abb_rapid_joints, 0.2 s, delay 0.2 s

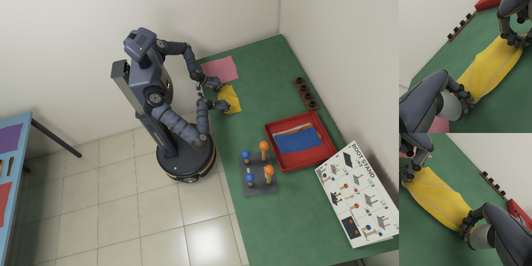R joints 60 43 -99 127 9 -70 81, 431 -81 23, 14 2 -99, 94 33 13, 0, tips 17 48 121, 23 61 125, 6 63 124, -10 43 56, -22 42 51. L joints 33 40 -75 130 -1 -87 74, 409 99 23, 14 2 -99, -99 9 -13, 0, tips 15 -36 124, 23 -47 125, 5 -47 125, -10 -43 56, -22 -42 51. Torso joints 696. Base. Camera 503 -1140 1489, -14 52 -84, 98 -7 -21
T_ROB_R: MoveAbsJ [60.0,42.9,-99.5,126.7,8.9,-70.2,81.1], vmax, fine, tool0;
T_ROB_R: g_MoveTo 0.0;
T_ROB_R: Set_thumb [16.6,48.0,121.4];
T_ROB_R: Set_index [23.2,61.3,124.5];
T_ROB_R: Set_middle [6.4,63.3,123.9];
T_ROB_R: Set_ring [-10.1,42.7,55.9];
T_ROB_R: Set_little [-21.9,41.6,50.9];
T_ROB_L: MoveAbsJ [33.0,40.2,-74.5,130.4,-1.1,-86.6,73.5], vmax, fine, tool0;
T_ROB_L: g_MoveTo 0.0;
T_ROB_L: Set_thumb [15.0,-36.1,123.8];
T_ROB_L: Set_index [23.5,-47.4,124.8];
T_ROB_L: Set_middle [4.9,-46.8,124.5];
T_ROB_L: Set_ring [-10.0,-42.8,56.0];
T_ROB_L: Set_little [-21.7,-41.5,51.2];
Set_torso [696.0];
Set_base [0.0,0.0,0.0];

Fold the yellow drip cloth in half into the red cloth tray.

T_ROB_R: MoveAbsJ [59.7,43.4,-99.4,128.4,11.6,-71.6,80.5], vmax, fine, tool0;
T_ROB_R: Set_thumb [16.6,55.8,118.1];
T_ROB_R: Set_index [22.4,56.4,123.4];
T_ROB_R: Set_middle [6.2,58.8,122.2];
T_ROB_R: Set_ring [-10.6,42.2,56.5];
T_ROB_R: Set_little [-21.5,41.6,50.9];
T_ROB_L: MoveAbsJ [32.0,40.0,-74.3,132.1,1.0,-88.6,73.5], vmax, fine, tool0;
T_ROB_L: Set_thumb [17.3,-53.3,117.7];
T_ROB_L: Set_index [21.1,-40.4,121.7];
T_ROB_L: Set_middle [5.0,-39.4,120.6];
T_ROB_L: Set_ring [-10.3,-42.4,56.2];
T_ROB_L: Set_little [-21.0,-40.7,51.6];
